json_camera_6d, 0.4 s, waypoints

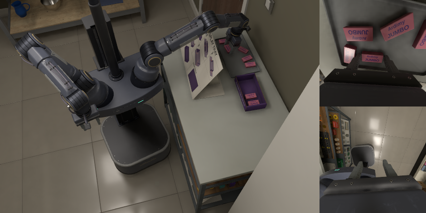R -320 87 1440, 6 51 86, -90 40 -17, 60. L 440 -374 1959, -14 55 82, 30 81 -50, 68. Base. Camera 1545, -6 -51 -86
{"right": {"position": [-0.320, 0.087, 1.440], "rotation": [0.428, 0.766, -0.480, -0.902, 0.398, -0.170], "gripper": 0.060}, "left": {"position": [0.440, -0.374, 1.959], "rotation": [0.943, -0.179, 0.282, 0.303, 0.814, -0.495], "gripper": 0.068}, "base": [0.000, 0.000, 0.000]}

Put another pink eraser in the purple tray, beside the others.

{"right": {"position": [-0.320, 0.087, 1.440], "rotation": [0.428, 0.766, -0.480, -0.901, 0.399, -0.169], "gripper": 0.060}, "left": {"position": [0.441, -0.374, 1.960], "rotation": [0.943, -0.180, 0.281, 0.303, 0.814, -0.496], "gripper": 0.050}, "base": [0.000, 0.000, 0.000]}
